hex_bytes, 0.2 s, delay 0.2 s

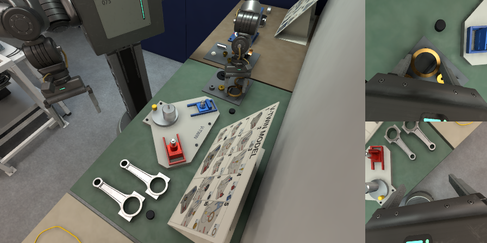R -356 506 401, 19 91 -36, -88 0 -47, 110. L 231 663 667, -1 94 -33, -100 0 3, 72. Base. Camera 705, -2 81 59, 100 3 0

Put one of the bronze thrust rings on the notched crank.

80080080080080080000089FA3278F8008008006E6800800800
